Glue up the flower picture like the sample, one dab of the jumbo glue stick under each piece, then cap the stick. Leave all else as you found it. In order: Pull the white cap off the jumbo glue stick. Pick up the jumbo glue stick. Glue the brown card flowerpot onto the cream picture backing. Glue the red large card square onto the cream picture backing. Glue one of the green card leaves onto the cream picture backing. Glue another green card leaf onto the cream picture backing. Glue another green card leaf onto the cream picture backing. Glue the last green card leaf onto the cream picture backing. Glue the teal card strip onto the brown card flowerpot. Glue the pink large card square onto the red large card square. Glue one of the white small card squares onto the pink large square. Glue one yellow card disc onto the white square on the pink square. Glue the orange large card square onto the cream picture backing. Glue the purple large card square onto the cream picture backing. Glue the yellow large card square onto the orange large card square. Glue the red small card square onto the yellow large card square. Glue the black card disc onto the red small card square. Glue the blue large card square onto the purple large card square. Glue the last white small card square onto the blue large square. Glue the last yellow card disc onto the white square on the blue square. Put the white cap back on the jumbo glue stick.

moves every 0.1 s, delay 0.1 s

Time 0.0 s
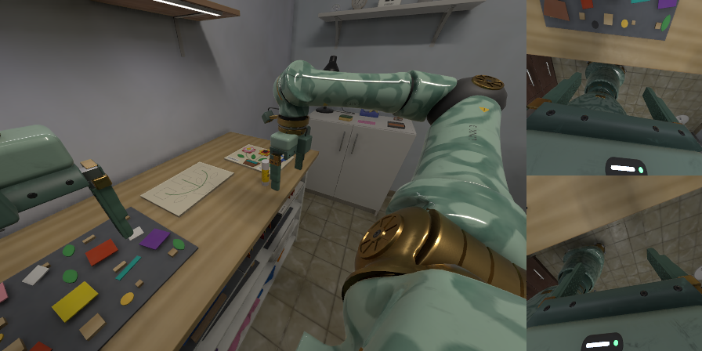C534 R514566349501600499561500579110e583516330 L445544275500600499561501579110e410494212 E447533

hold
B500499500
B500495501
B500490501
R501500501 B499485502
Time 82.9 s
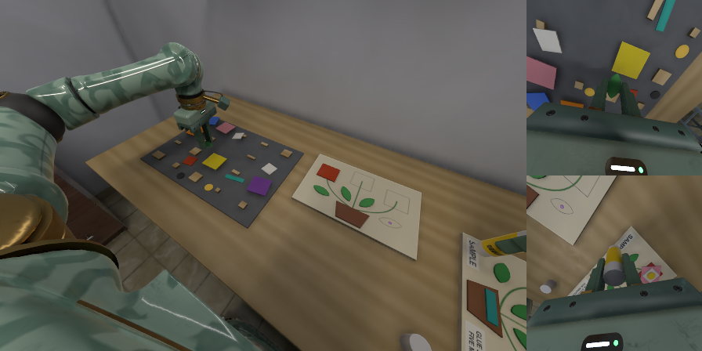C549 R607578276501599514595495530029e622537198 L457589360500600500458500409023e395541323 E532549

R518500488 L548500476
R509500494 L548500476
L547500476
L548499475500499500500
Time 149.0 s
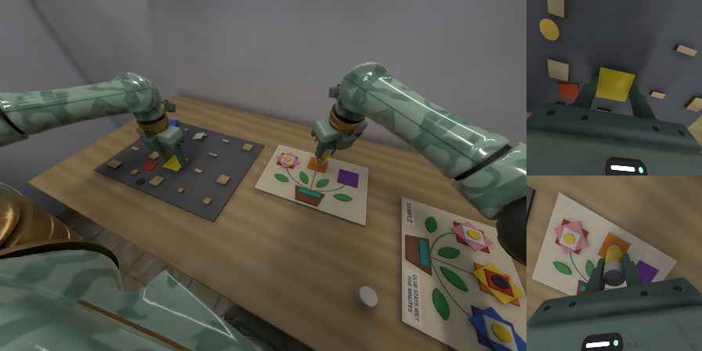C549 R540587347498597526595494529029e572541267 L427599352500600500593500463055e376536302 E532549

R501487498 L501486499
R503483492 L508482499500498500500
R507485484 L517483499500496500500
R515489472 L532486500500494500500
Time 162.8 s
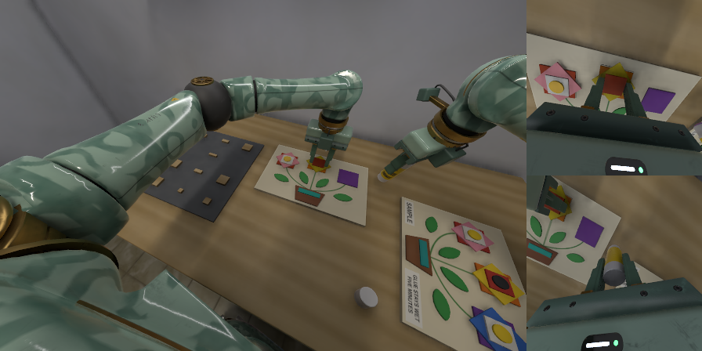C549 R576578324499597526595494529029e604539244 L540599350500600500591500459044e470540332 E532549

L500500499
hold
hold
hold
L499492500
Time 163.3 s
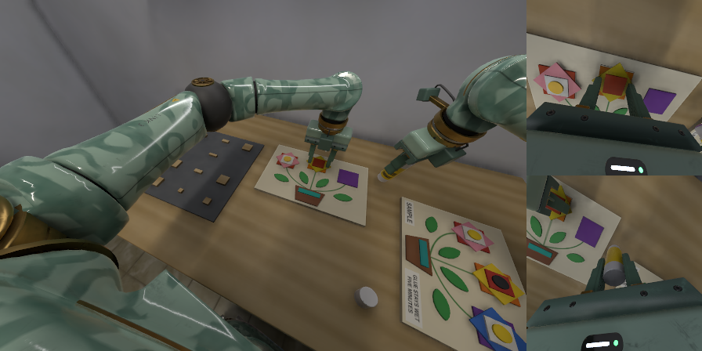C549 R576578324499597526595494529029e604539244 L540599350500600500591500460044e470540332 E532549

L498485499500501500500
L491482498501503500500
L481483497500506500492
L466486496500509500500
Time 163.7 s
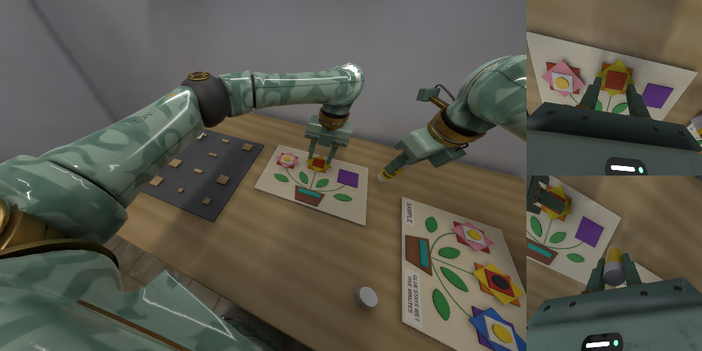C549 R576578324498597526595494529029e604539244 L537593349500600501590501456044e465537334 E532549

L453489494500512500500
L445493493500514500500
L443496492499514500500
L443498492499513501500
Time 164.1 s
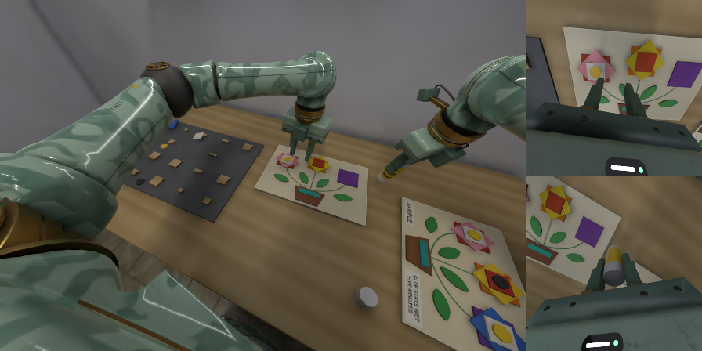C549 R576578324498597526595494529029e604539244 L518589347501600501581500441036e442536338 E532549

L443499492500513501500
L443500492500514501500
L442501492499514501500
L442501492499514501500
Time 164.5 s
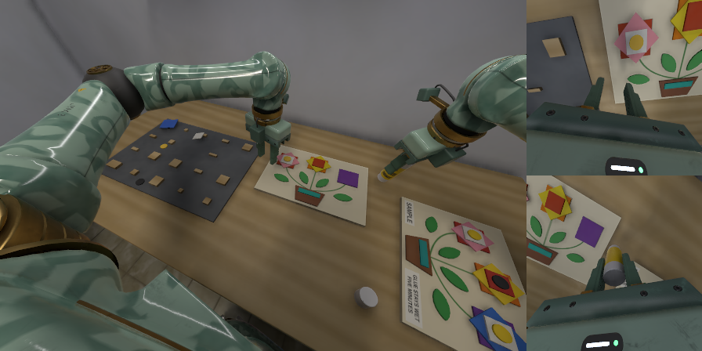C549 R576578324498597526595494529029e604539244 L493589345501600501567500426036e418537334 E532549

L442500492499514501500
L443500493500513501500
R499499500 L443500493500513501500
R494499503 L443500492500514501500
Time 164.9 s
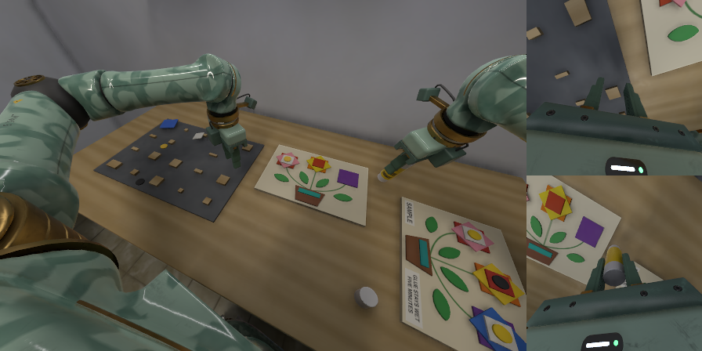C549 R576578324498597526595494529029e604539244 L469589342501600501551501414036e396538323 E532549

R486499507 L442501492500514501500
R475499515 L442501493499514501500
R465500521 L442501493499514501500
R459500524 L442502493500513500500
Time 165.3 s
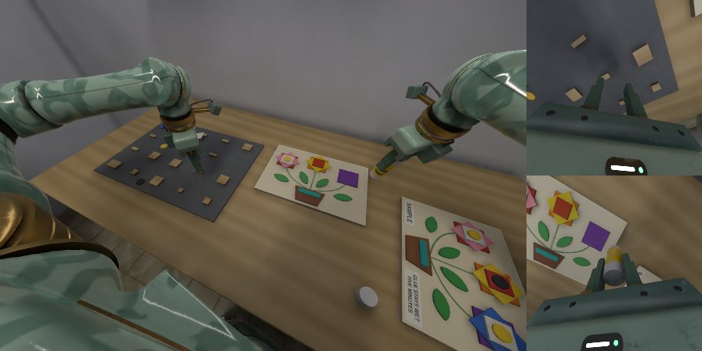C549 R568578329498597525595494529029e597538252 L444589339500600500532500405036e377535305 E532549

R459500525 L443503493500513500500
R459501525 L444506492500514501500e477497451
R461503524 L446508492500514501500e483501455
R466505521 L454509494501512501500e488503462
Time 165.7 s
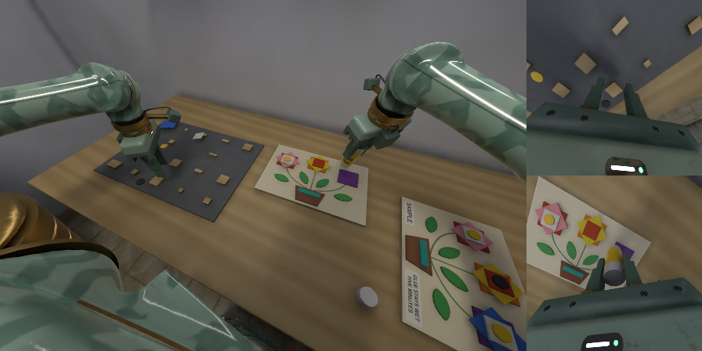C549 R550579340498597525595494529029e581537263 L420591336500600500512500401036e367534284 E532549

R472505516 L463508495500511501500e493503473
R483504510 L477506497500508501500
R492502505501500500500 L489504498500504500500
L496502499
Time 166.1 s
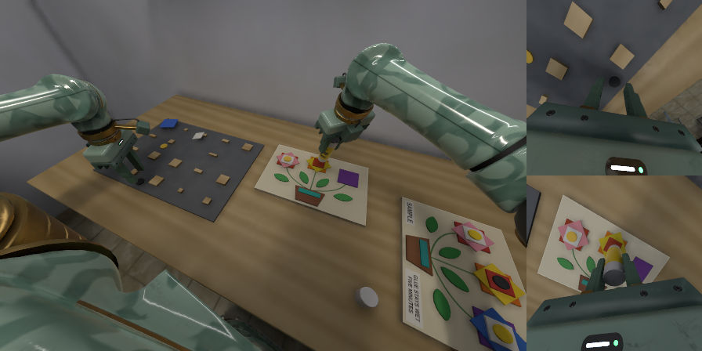C549 R540581346499597525595494529029e572537267 L407594335500600500498500400036e365535275 E532549

hold
hold
hold
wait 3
L500503499
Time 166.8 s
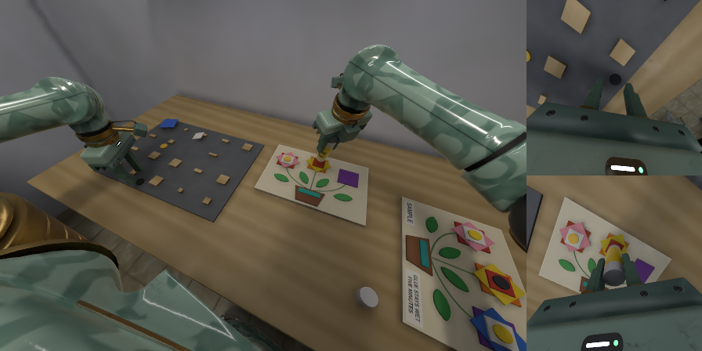C549 R540581346499597526595494529029e572537267 L406595335500600500498500400036e365535275 E532549

R500500500 L501506499
R500503500 L501508499
R500507500 L501509499500501500500
R500509500 L500509499
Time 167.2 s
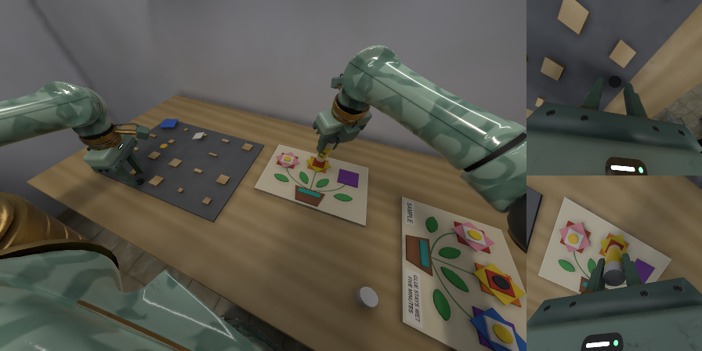C549 R540582346499597526595494529029e572538267 L406598334500600500498500400036e365535275 E532549

R500509500 L501507499
L500504499
hold
hold
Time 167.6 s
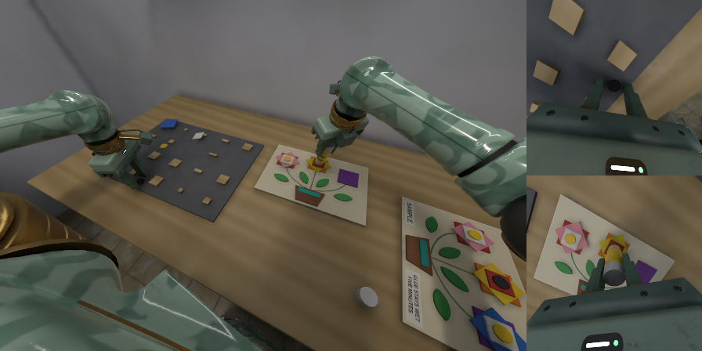C549 R540585347499596526595493529029e572540267 L406600334500600500497500400036e365535276 E532549

L500500500500500500485
hold
L500501500
hold
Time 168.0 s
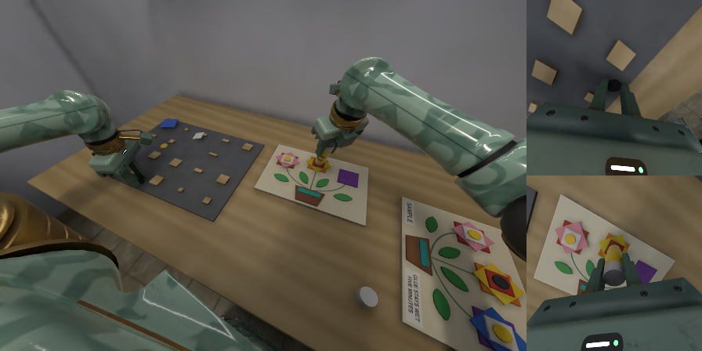C549 R540585347499596526595494529029e572540267 L406600334500600500497500400023e365535276 E532549

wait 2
R499494499 L500493500
R500487499 L501486500
R506485495 L508481500e500499503
R514488490 L517479501501499500500e502499510
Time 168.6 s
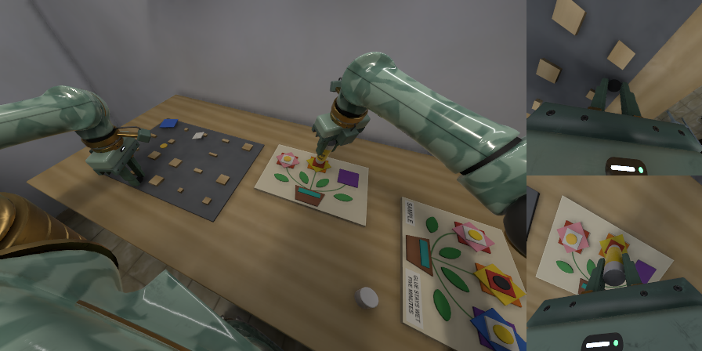C549 R540582346499597526595494529029e573538267 L407597334500600500497500400023e365535276 E532549

R527491483 L532482504e505497522
R538494477 L544486505499499500500e511498537
R543495474 L551490506499498500500e515501544
R544497472 L552494506
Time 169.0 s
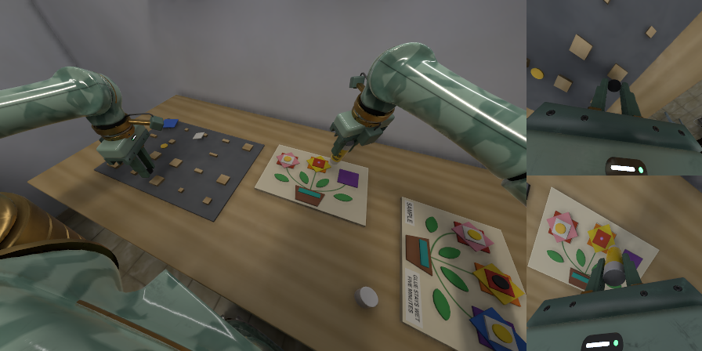C549 R553579338499596527595493529029e588538259 L422590336500600500498500400023e369535290 E532549

R544499472e537507472 L552497506500499500500
R542499474e532508472 L552498506500499500500
R536500477 L551499506500498499500
R528499481 L551499506
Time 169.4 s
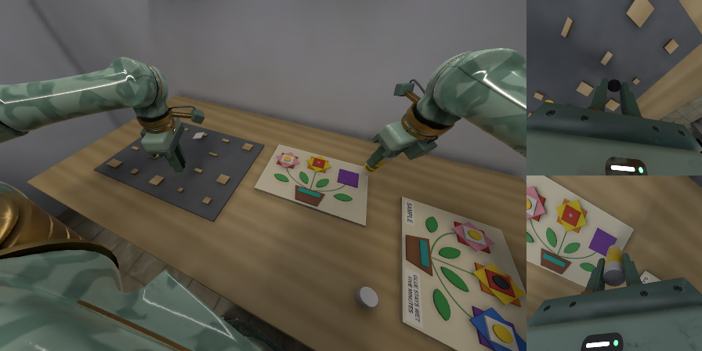C549 R571578327498596526595494529029e602540246 L445588339499600500501500400023e381536310 E532549

R518499488 L551500506
R510500494 L552500506500499500500
L552499506500498500500
L552499506
